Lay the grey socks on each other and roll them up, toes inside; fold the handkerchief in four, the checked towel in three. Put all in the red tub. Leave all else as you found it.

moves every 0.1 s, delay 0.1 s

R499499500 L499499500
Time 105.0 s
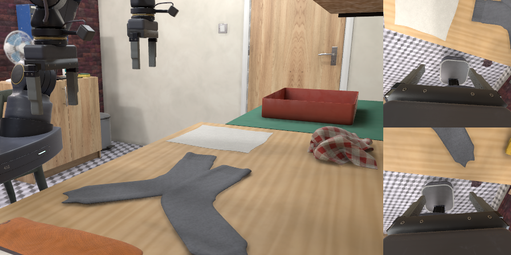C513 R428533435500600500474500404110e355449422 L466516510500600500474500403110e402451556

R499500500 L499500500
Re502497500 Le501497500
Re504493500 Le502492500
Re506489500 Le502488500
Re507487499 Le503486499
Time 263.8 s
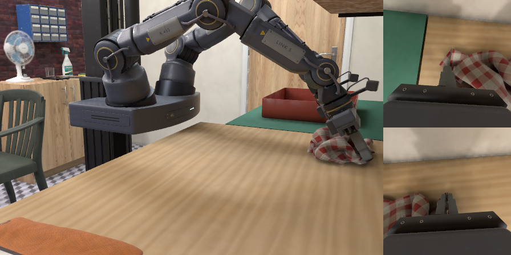C513 R606566456548585477458500409003e512477482 L618566506547585477456500410000e552469570

R482461509 L482461509
R485469508 L485470508
R492484504 L492485504
hold
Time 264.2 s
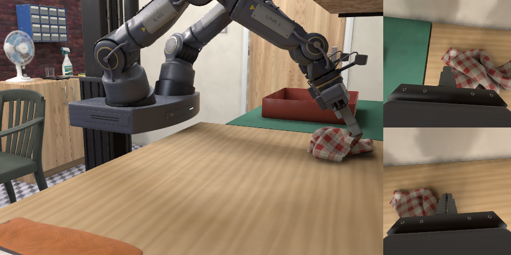C513 R600552459548585477458500409003e505463484 L611552510548585476456500410000e547456575

L500500500
hold
hold
hold
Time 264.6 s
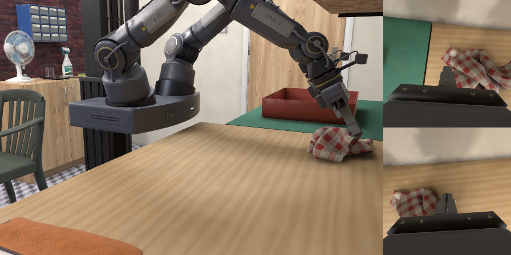C513 R600552459548585477458500409003e505462484 L611552509547585477456500410000e546456575

R499499501 L499499500
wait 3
L504501504500498502511
L510504507501495504521
L514505508501494506500
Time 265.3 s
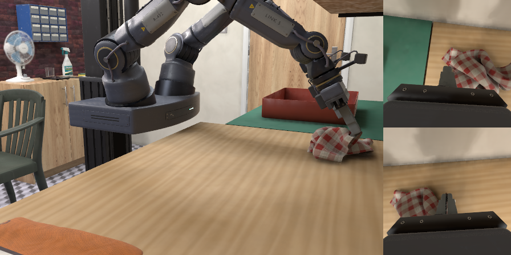C513 R600552459548585477458500409003e505462484 L613552510546586478458499409000e547456575

R499499501 L514505507500494506531
L514505508500494505500
L513506507500494505523
L513512504501495504500
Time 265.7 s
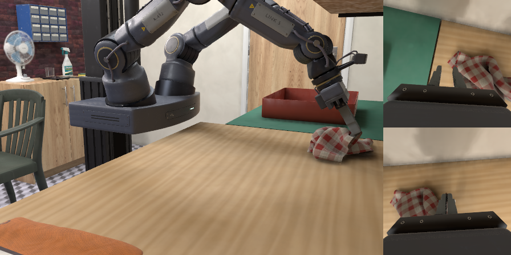C513 R600552459548585477458500409003e505462484 L619555513541590483466497406034e552462577

L514518502501496503500
L510523499
L506524499
L502520496
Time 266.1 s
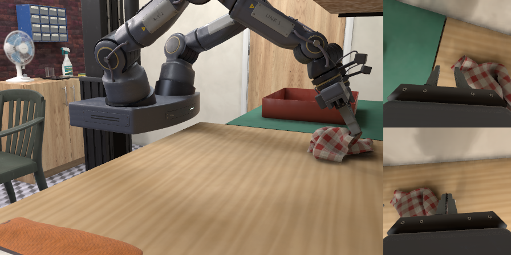C513 R600552459548585477458500409003e505462484 L624563513538592486471497404036e557471575

L499514493
L497507489
L495504488
L496503492
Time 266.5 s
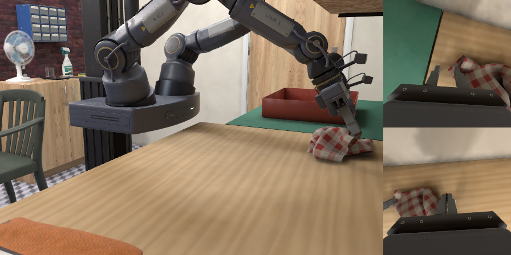C513 R600552459548585477458500409003e505462484 L624569510538591485470497405036e557477572

L498505497500500500488
L499503499
L498502498500500500477
L498502497
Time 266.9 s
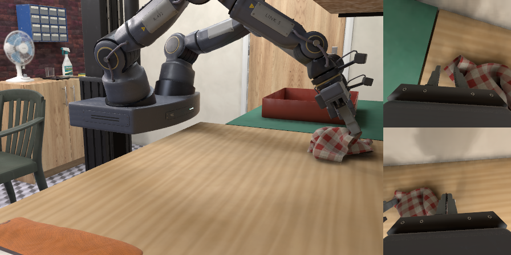C513 R600552459548585477458500409003e505462484 L623570508538591485470497405025e557478570

L498503498500500500482
L498503498
L497503499
L497503499
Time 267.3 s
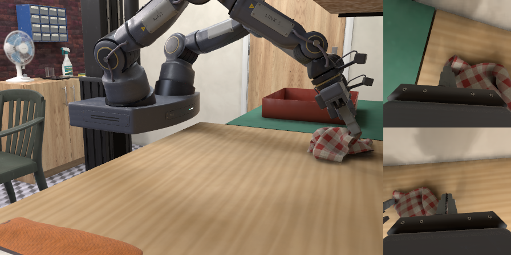C513 R600552459548585477458500409003e505462484 L623570506538591485470496405000e556479569

hold
L498502500
hold
L498500499
L498497499
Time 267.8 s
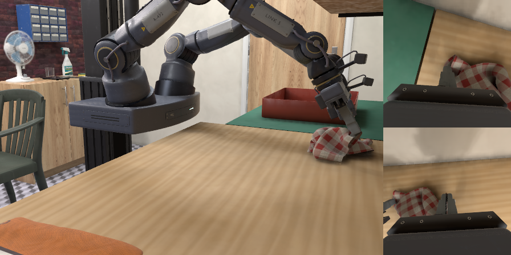C513 R600552459548585477458500409003e505462484 L623570506538591485471497405000e556479568

L498494498
L496489500500501499500
L488479504499504496500
L479468509499508493500e487456514
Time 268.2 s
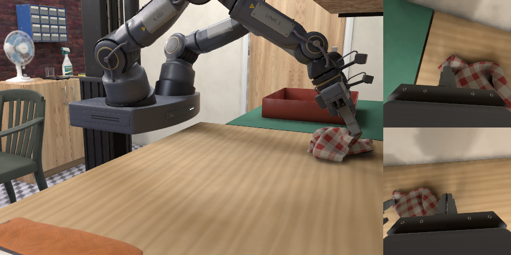C513 R600552459548585477458500409003e505462484 L622567505539591484469497405000e555478568

L473462511499510491500e482451516
L473463510499510491500
L482477507499506494500
hold
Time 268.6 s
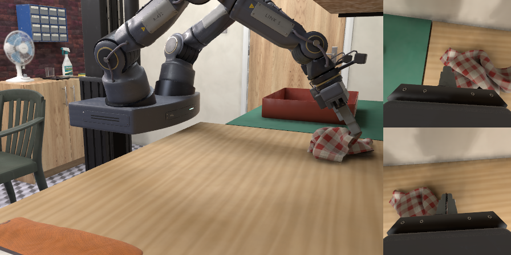C513 R600552459548585477458500409003e505462484 L612552509547585477457500410000e548458574

hold
hold
hold
hold
L509504500502513502513
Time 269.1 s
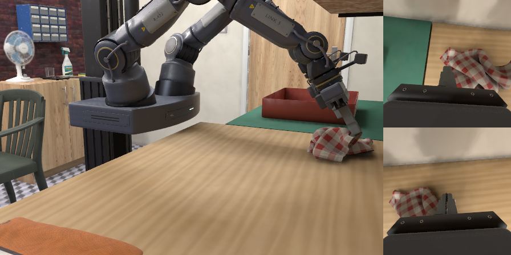C513 R600552459548585477458500409003e505462484 L611552509548585477456500410000e546456575

L518508501504525505526
L525510504505530506500
L524509503504531505539
L523510502504531505500
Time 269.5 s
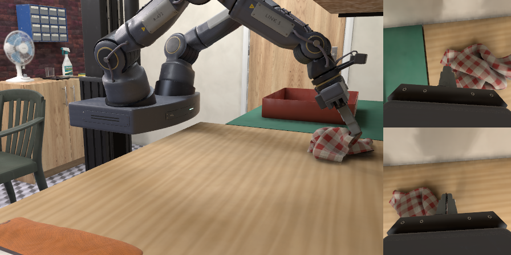C513 R600552459548585477458500409003e505462484 L617555509535589470433501426004e558465585

L521511502504530505525
L516516502503524504500
L510521501502516503500
L503522499501508501500
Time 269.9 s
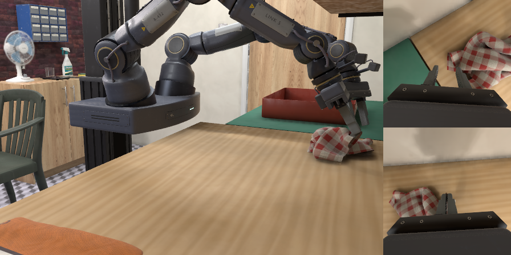C513 R600552459548585477458500409003e505462484 L626560510515592464409498458044e567485588

L498519497
L492512496
L487504495
L484500494
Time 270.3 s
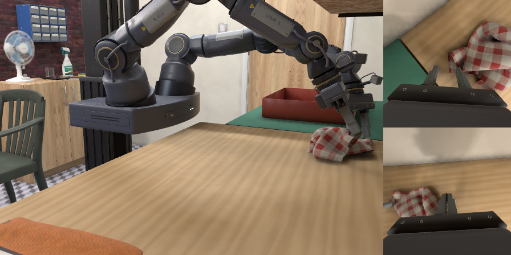C513 R600552459548585477458500409003e505462484 L626569509511593464407497465044e568492585

L484499495
L490499497
L496499499
hold
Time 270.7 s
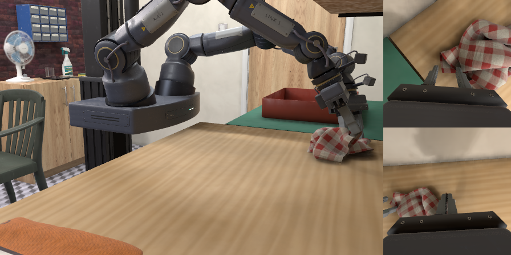C513 R600552459548585477458500409003e505462484 L621569507511593464407498464044e567489586

hold
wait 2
L499501501
L499503501
L499504501
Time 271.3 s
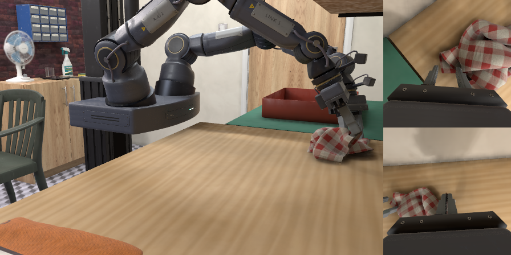C513 R600552459548585477458500409003e505462484 L621569507511593464407497464044e567489586

L499503501
L499503501
L499499501
hold
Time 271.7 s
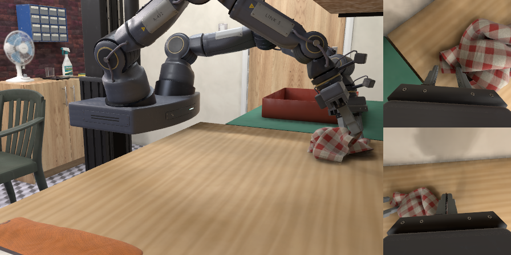C513 R600552459548585477458500409003e505462484 L621570507511593464407497464044e567490586

hold
L499499500
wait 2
L505497502
L511495503
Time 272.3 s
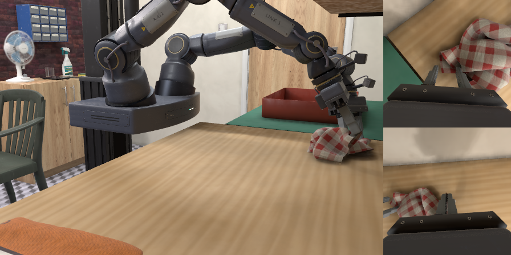C513 R600552459548585477458500409003e505462484 L621570507511593464407497464044e567489586

L514496503500500499500
L512500503
L507503503
L503504503
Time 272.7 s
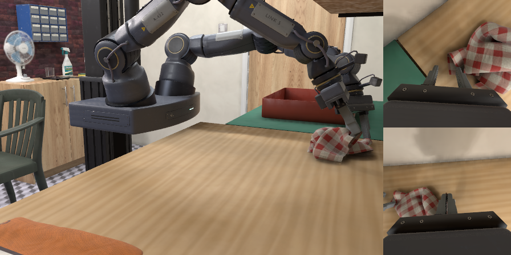C513 R600552459548585477458500409003e505462484 L627569508512593464407498465044e567493584

L501502506500500500500
L502501510
L503501513
L503501514
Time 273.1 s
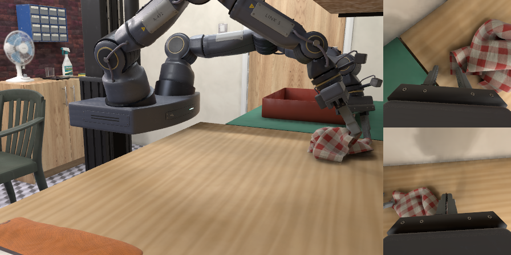C513 R600552459548585477458500409003e505462484 L628570510511593464407498465044e568494585

L503501514
L502500513
L501497509
L500494505
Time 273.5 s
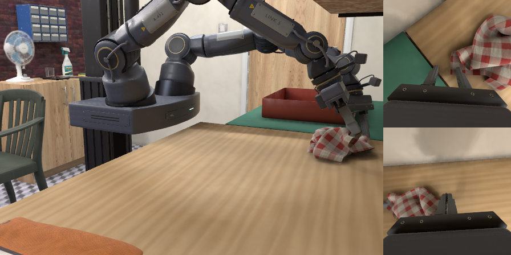C513 R600552459548585477458500409003e505462484 L629570515511593464407498465044e569493589

L499494501
hold
hold
hold
L492499497
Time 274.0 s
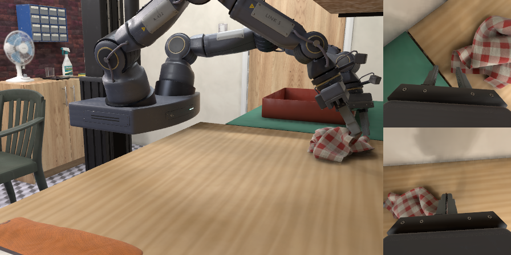C513 R600552459548585477458500409003e505462484 L630569516512593464407498465044e569491590

L486500494
L487501494
L491503496500500501500
L495504499
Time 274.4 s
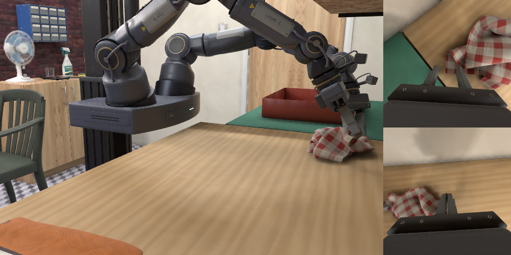C513 R600552459548585477458500409003e505462484 L626569514512593464407498465044e569489590

L497504500500500500485
L497503500
L496502500500500500469
L495502499
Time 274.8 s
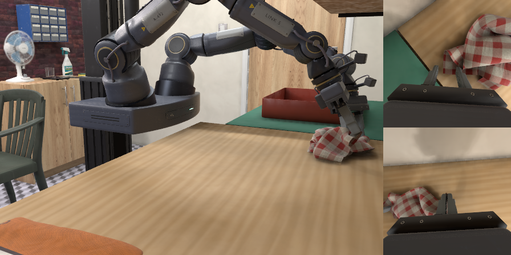C513 R600552459548585477458500409003e505462484 L625570513511593464407498464044e569489590

L496502499500500500463
L496503500
L496503501
hold
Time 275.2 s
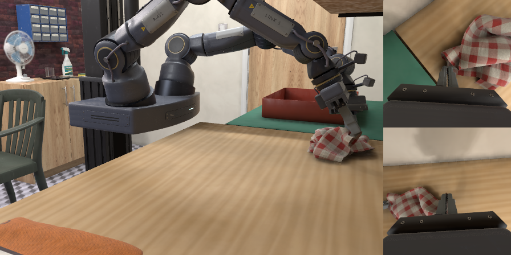C513 R600552459548585477458500409003e505462484 L623570512511592464407497464002e569489590

L497502500
hold
hold
L497500500
L496497500
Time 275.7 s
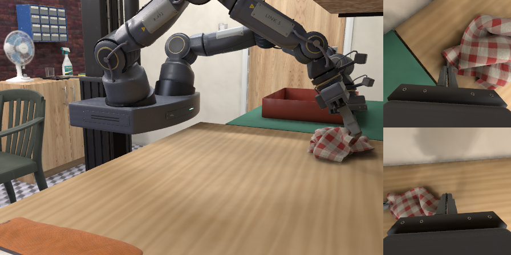C513 R600552459548585477458500409003e505462484 L623570512511593464407497464002e568488590

L496495500
L498491501
L498483503
L497478505
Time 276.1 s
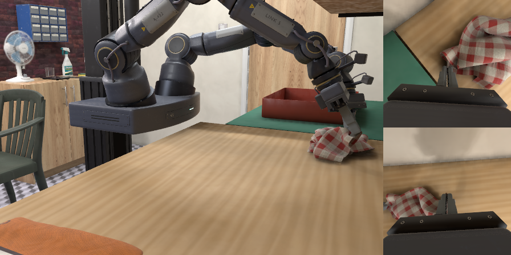C513 R600552459548585477458500409003e505462484 L622568513511593464407497464002e568487590

L497483504
hold
hold
hold
hold
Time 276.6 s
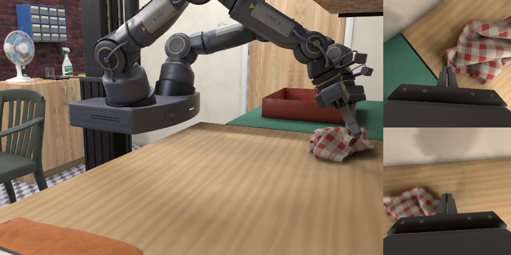C513 R600552459548585477458500409003e505462484 L622563514511593464407497464002e568482592

hold
B496494500
B489484500
B481472501
B474462501
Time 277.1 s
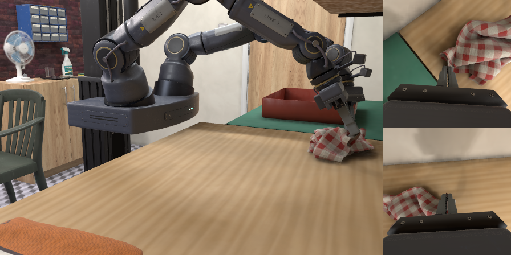C513 R598552458547585477458499409003e502462483 L619563512511593464407497464002e565482591

B469454501
B466450500
B465448501
B466449501
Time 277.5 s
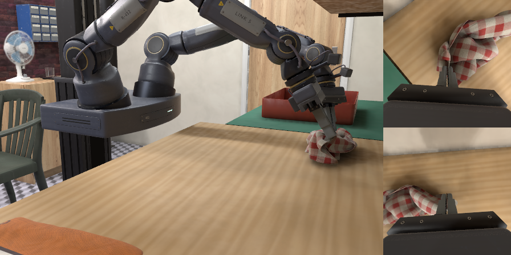C513 R578552447548585477458500409003e483462472 L600562502511593464407497464002e545482580

B469453501
B473459500
B479468500
B486480500
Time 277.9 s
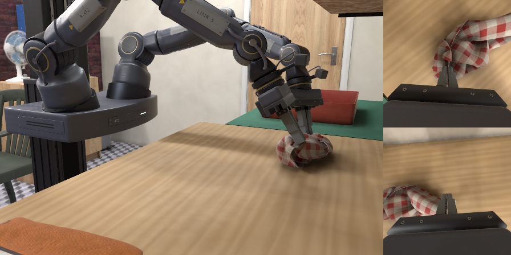C513 R557552435548585478458500409003e462462460 L579563490511593464407497464002e524482568

hold
hold
hold
hold
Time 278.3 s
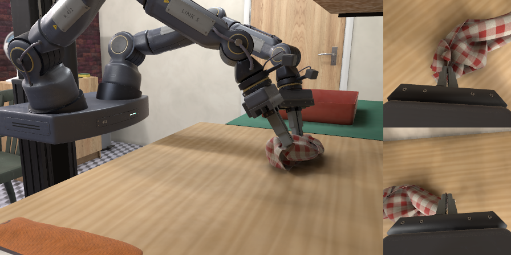C513 R552552432548585478458500409003e457462457 L573563487511593464407497464002e519482565

hold
hold
hold
hold
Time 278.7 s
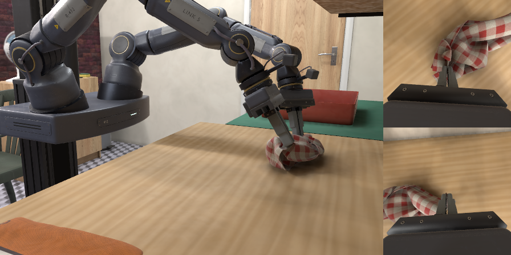C513 R552552432548585478458500409003e457462457 L573562487511593464407497464002e519482566

R481485507502500504500 L486481512502502500500
R463471513503501507500 L472464524505503501500
R454462516504501509500 L466453531506504501500
R454466516505500510500 L466456530506504502500
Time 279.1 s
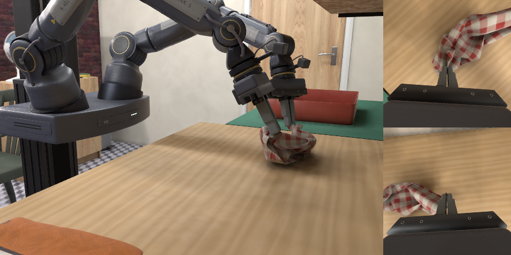C513 R543544436543588480457500410003e452455458 L567553494510594468406498466002e517473571

R455466515505500510500 L467456530506504502500
R455466515504501510500 L466456530506504502500
R454465516504501510500 L466456530506505501500
R453464516505501510500 L465455531507505501500
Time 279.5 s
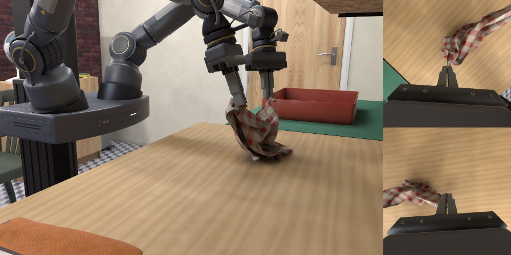C513 R524530442530594485457500410003e438442459 L553535506507597475404499472002e509455581

R453466516505501510500 L464458531507504502500
R452469517504500509500 L464461531506504502500
R450472519504500509500 L462466533505503502500e470476525
R447475519504501508500 L458470535505503501500e466477526
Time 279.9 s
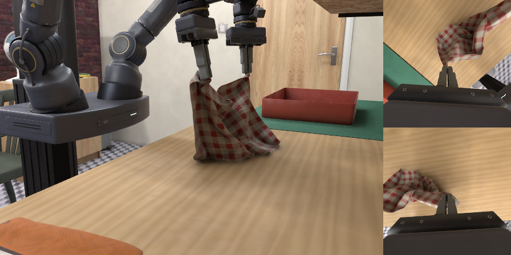C513 R505517449518598491456500410003e423433461 L539519519504598483403500478002e496442591

R447481519503501507500 L457476536505502501500e463479525
R447485519502500506500 L457482535505501501500
R447488520502500505500 L456487536505501502500
R446491521502500504500 L454490537504501502500
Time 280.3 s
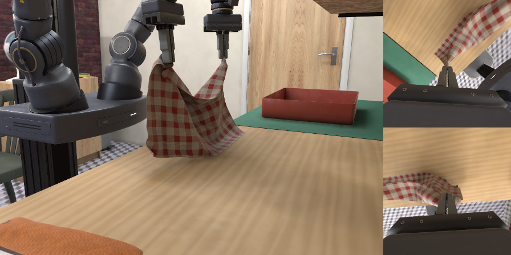C513 R484509458509599495455500410003e406427464 L522510534503599490402501480002e481432602

R447493520502500504500 L455493536504500501500
R446493520502500504500 L455494536504500501500
R446493520502500504500 L454493536504500501500
R446493520502500503500 L454493537504500501500
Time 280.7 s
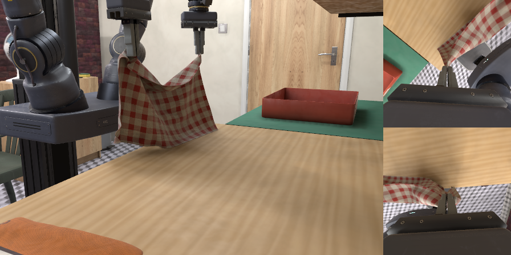C513 R462506466505600497455500411003e387425469 L504507549502600495402500480002e459426610

R446493521502500503500 L454493537504500501500
R450494519502500504500 L457494534503500501500
R468497512 L473496522502500501500
L490498508
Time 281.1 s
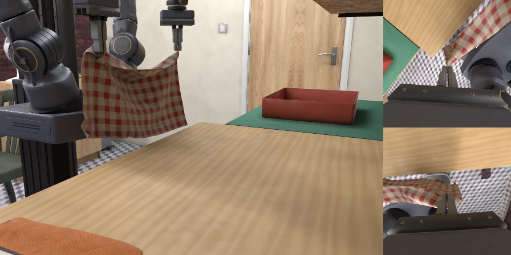C513 R441504474501600500455500410003e367428474 L486504564501600499402501480002e432426615

hold
R502499500
hold
hold
